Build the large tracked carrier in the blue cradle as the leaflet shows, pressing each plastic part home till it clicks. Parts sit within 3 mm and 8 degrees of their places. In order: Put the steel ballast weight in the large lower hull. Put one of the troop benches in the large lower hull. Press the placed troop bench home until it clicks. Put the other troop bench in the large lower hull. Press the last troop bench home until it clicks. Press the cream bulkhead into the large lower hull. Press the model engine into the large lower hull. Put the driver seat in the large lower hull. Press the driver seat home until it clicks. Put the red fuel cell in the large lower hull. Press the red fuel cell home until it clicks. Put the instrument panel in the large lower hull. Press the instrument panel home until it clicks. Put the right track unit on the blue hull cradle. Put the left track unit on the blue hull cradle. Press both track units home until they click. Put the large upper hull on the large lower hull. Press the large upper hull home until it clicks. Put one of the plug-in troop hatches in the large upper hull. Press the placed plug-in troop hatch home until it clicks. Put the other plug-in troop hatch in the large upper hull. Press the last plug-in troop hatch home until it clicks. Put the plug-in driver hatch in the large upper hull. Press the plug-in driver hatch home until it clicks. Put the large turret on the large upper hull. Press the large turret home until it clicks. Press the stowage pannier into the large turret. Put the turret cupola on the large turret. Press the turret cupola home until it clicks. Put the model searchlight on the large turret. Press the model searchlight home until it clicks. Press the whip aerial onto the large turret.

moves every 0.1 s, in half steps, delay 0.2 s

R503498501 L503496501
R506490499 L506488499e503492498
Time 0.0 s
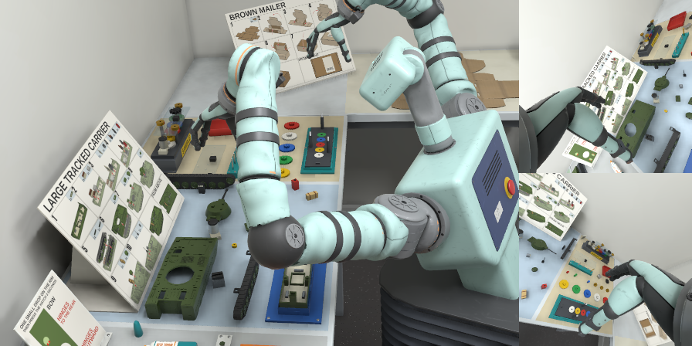C532 R525647620500600500412500547080t513490603i518589604m503590605e591638657 L467649517500600500588500453081t513510603i518411604m503410605e493657454

R510472497501500502500e514472492 L510472497501500502500e515470491
R511452496e522450487 L511452496e522450489
R510442497e520442486 L511442496501500502500e519440493
R505446497e516444488 L506444499e517440497
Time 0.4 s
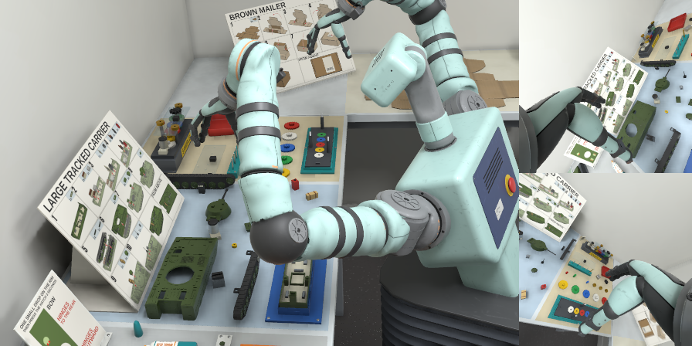C532 R525645620500600500412500547080t513490603i518589604m503590605e593635656 L467646517500600500588500453081t513510603i518411604m503410605e494654453

R498458501e511452491 L499456503e514448496
R496464505e510458494 L496464505e511454496
R496468505e509458495 L495466503e510456497
R497476502e508460498 L497474502500500500500e512458493
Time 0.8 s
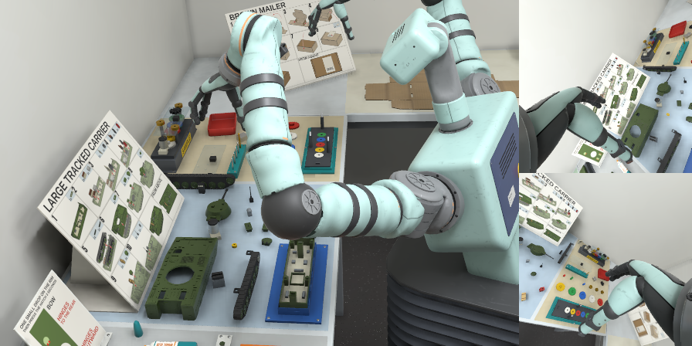C532 R526632619500600500412499547080t513490603i518589604m503590605e597622653 L468634516499600501588501453081t513510603i518411604m503410605e499641451

R497490502500500500500e503476501 L499490503499500498500e508474493
R499500503 L501500502
hold
L499496503
